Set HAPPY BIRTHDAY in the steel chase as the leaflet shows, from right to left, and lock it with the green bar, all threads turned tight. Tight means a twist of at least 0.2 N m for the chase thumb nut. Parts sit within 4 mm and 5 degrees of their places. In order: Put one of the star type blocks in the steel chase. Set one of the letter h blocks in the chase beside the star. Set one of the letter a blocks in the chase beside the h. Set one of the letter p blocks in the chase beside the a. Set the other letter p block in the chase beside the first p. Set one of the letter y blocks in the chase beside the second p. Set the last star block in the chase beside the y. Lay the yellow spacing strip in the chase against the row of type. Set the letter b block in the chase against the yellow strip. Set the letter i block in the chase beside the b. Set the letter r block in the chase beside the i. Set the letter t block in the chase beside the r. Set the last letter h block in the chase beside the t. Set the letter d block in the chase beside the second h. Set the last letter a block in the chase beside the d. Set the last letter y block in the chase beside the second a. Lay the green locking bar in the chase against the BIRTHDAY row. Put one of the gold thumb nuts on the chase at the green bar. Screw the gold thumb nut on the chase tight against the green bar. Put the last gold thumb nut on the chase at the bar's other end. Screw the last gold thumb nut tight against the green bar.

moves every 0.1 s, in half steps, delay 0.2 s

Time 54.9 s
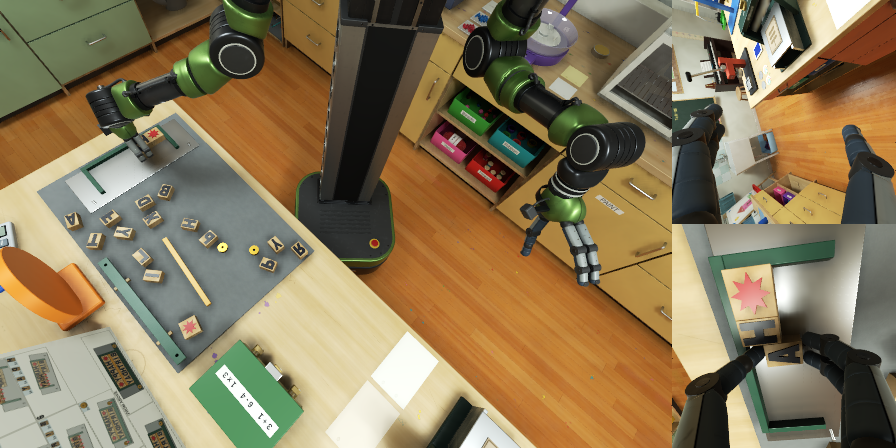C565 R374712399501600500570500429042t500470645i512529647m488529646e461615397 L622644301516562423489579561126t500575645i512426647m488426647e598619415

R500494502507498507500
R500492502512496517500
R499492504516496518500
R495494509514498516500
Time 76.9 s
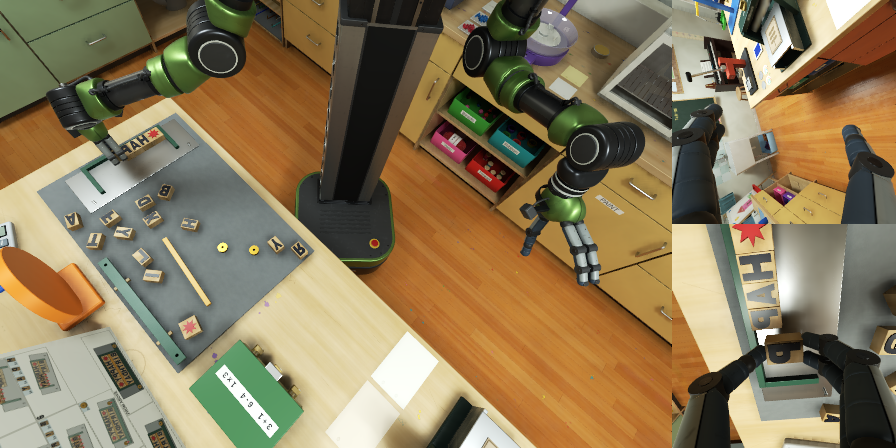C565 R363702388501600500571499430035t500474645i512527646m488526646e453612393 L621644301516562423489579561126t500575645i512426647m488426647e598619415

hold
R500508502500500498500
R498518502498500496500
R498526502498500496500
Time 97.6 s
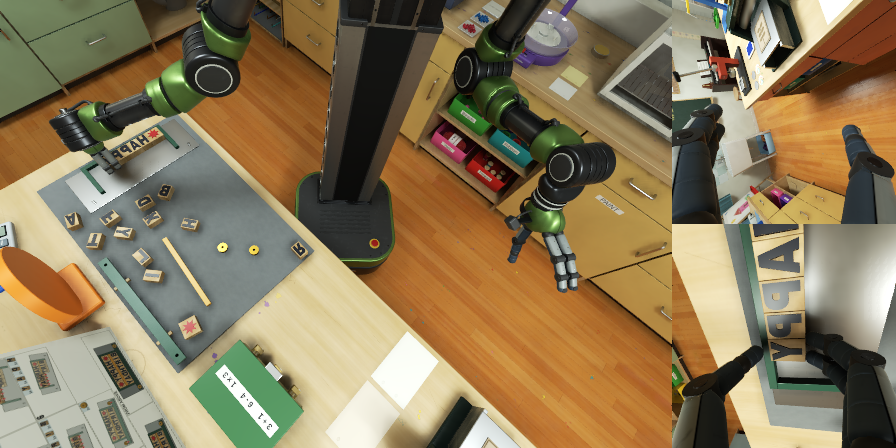C565 R354710388490599510571514431046t500468645i512532647m488531646e449622391 L622657301516562423489579561126t500575645i512426647m488426647e598632415

R519462477500492500500m500501500
R533474456498484498500i500501500
R548482433495478495500
R561490412491470489500
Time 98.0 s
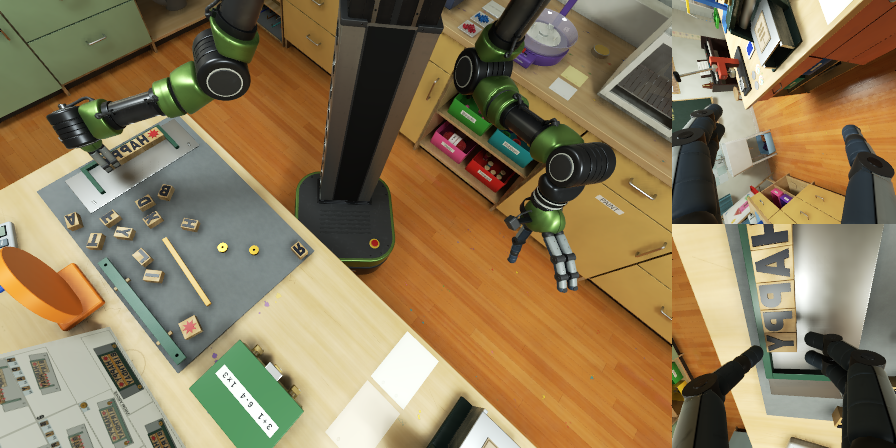C565 R357705385490599509572514432045t500468645i512531646m488531646e454624391 L622657301516562423489579561126t500575645i512426647m488426647e598632415

R573494394490464485500
R580496385490460485500
R584498381492458487500
R585500378495458491500
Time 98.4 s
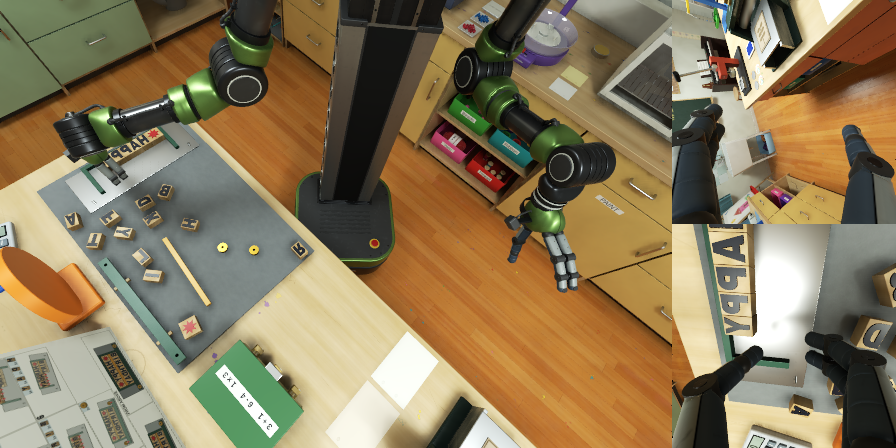C565 R366703371494600504583507444046t500468645i512531646m488531646e462627390 L622657301516562423489579561126t500575645i512426647m488426647e598632415

R585498378495456495500
R585498378498456498500
R585498378498458498500
R585498378498458498500
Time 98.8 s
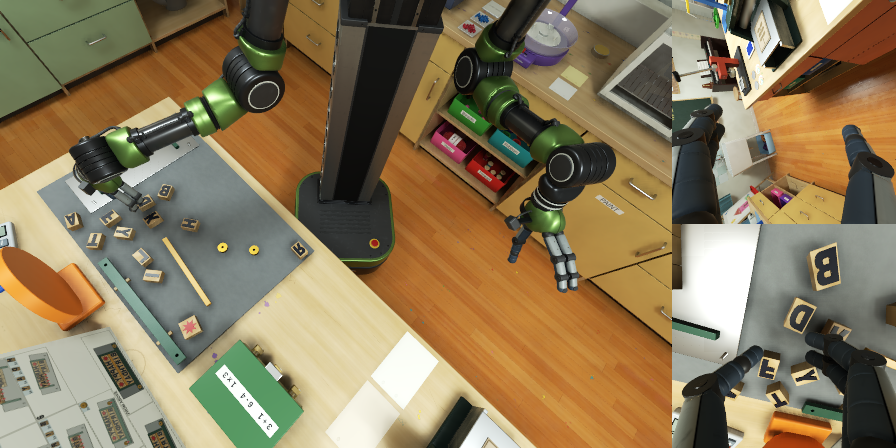C565 R381703350500600501594501467046t500468645i512531646m488531646e469629389 L622657301516562423489579561126t500575645i512426647m488426647e598632415

R585498378498458498500
R583498379498458500500
R583498379498458500500
R583498379498458500500
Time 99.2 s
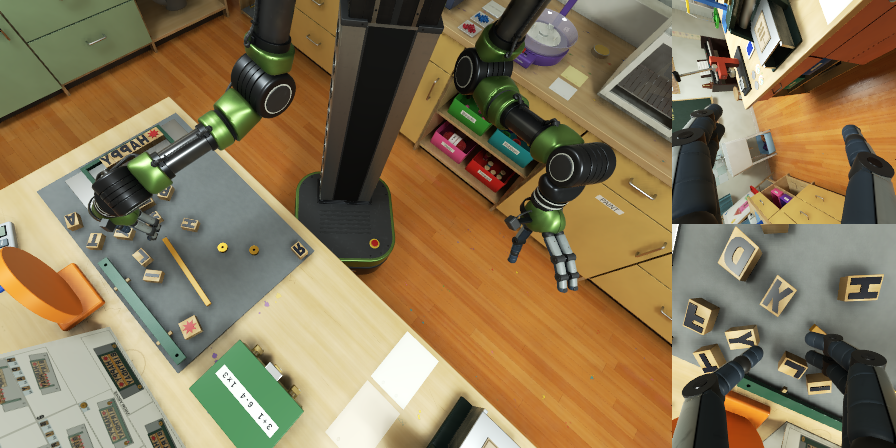C565 R396703328500600501600500492046t500468645i512531646m488531646e474629386 L622657301516562423489579561126t500575645i512426647m488426647e598632415

R585498378498458498500
R585498378500458498500
R585498376500458498500
R582498381498458498500
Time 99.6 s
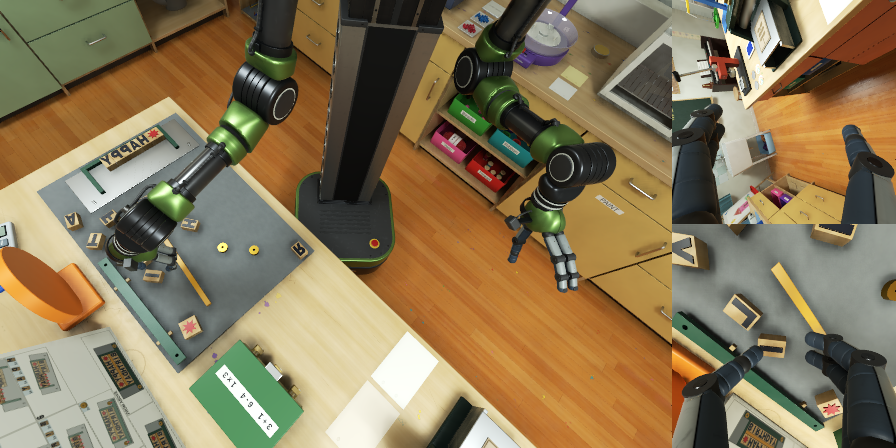C565 R410703307499600500598501517046t500468645i512531646m488531646e475628380 L622657301516562423489579561126t500575645i512426647m488426647e598632415

R578496387498460498500
R568496403498466500500
R555494422498472500500
R538496449498482500500
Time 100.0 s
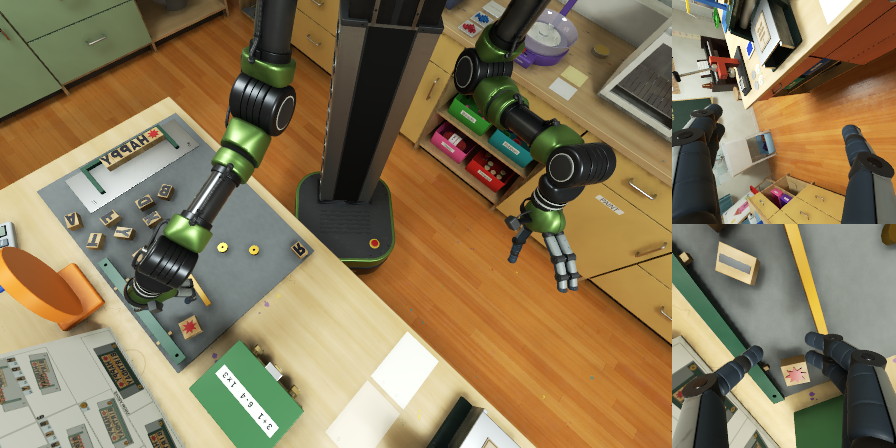C565 R425703286500600501591500541046t500468645i512531646m488531646e475625369 L622657301516562423489579561126t500575645i512426647m488426647e598632415

R521496473
hold
hold
hold
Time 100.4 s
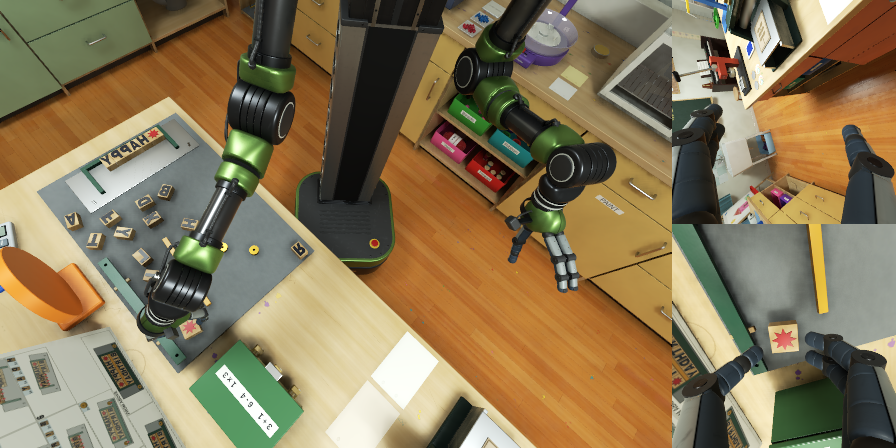C565 R432702275500600500585500553046t500468645i512531646m488531646e476622362 L622657301516562423489579561126t500575645i512426647m488426647e598632415

hold
hold
R500510502500498500500
R498522502
R498534500
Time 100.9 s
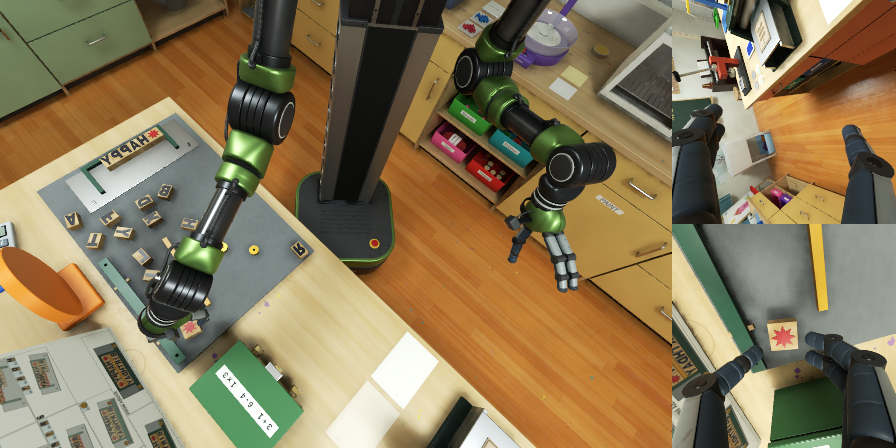C565 R433702275500600500585500553046t500468645i512531646m488531646e476622362 L622657301516562423489579561126t500575645i512426647m488426647e598632415

R498538502
R500536502
R502528502
R502520502
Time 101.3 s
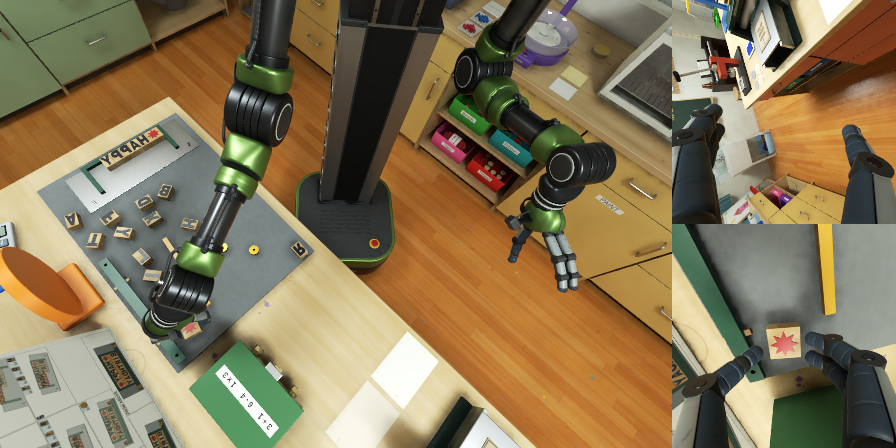C565 R432708275500600500584500554046t500468645i512531646m488531646e475621360 L622657301516562423489579561126t500575645i512426647m488426647e598632415

R502514502
hold
R500502502
hold
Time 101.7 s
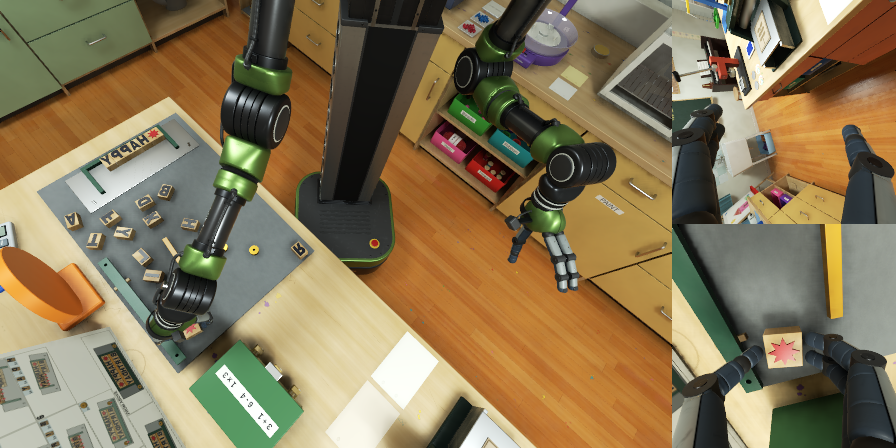C565 R432712274500600500584500554046t500468645i512531646m488531646e474620358 L622657301516562423489579561126t500575645i512426647m488426647e598632415

hold
Rt500504500i500496500m500496500
hold
Rt500504500i500496500m500495500
Rt500504500i500496500m500496500
Rt500504500i500496500m500496500
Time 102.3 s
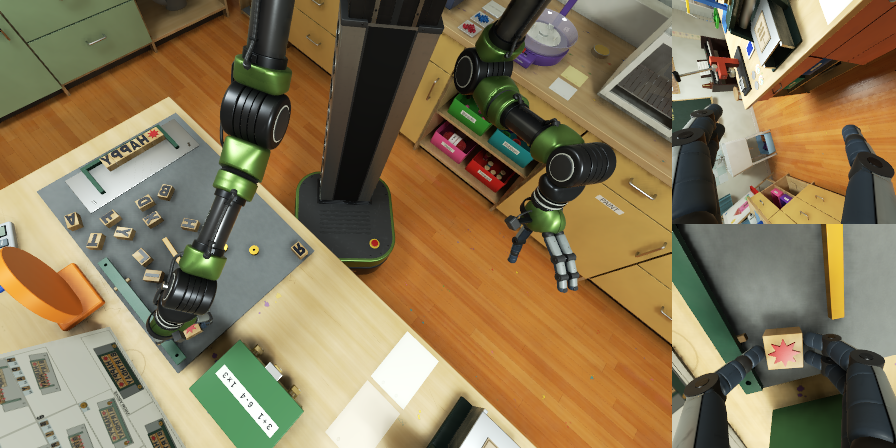C565 R432712274500600500584500554042t500470645i512529646m488529646e474620358 L622657301516562423489579561126t500575645i512426647m488426647e598632415

Rt500500501i500501500m500499500
Rt500504499i500498499m500497499
Rt500508498i500494499m500494499
Rt500511496i500492498m500492498
Rt500510497
R500492502t500510497i500491498m500491498
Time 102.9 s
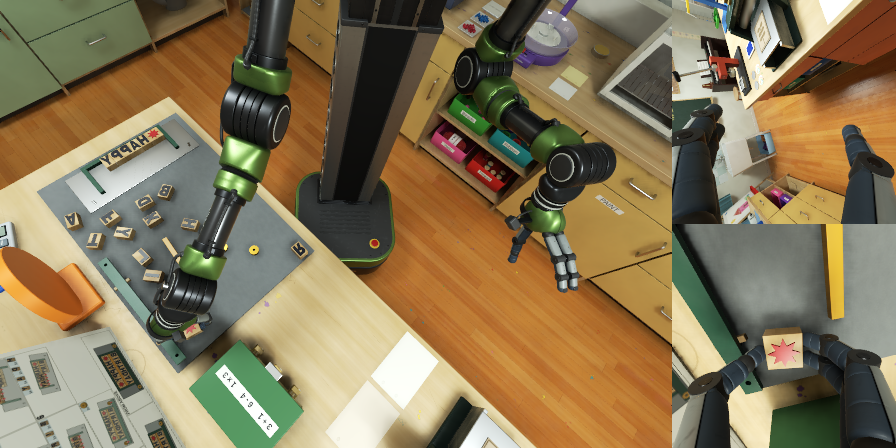C565 R432712275500600500584500554036t500473645i512526646m488526646e474620358 L622657301516562423489579561126t500575645i512426647m488426647e598632415

R500484502
R500472502
R502460502
R497456508500502500500
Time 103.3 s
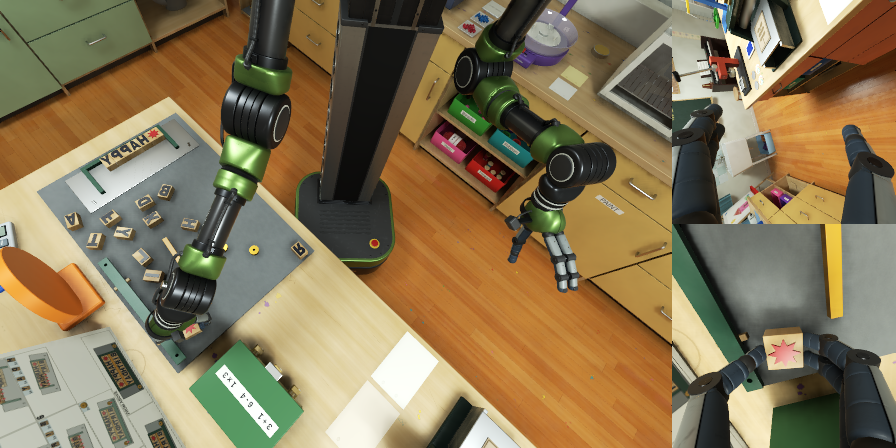C565 R432711274500600500584500554035t500474645i512526646m488526646e474620358 L622657301516562423489579561126t500575645i512426647m488426647e598632415

R486456520500508500500
R467464544500516500500
R447476571500526500500
R427486596500534500500
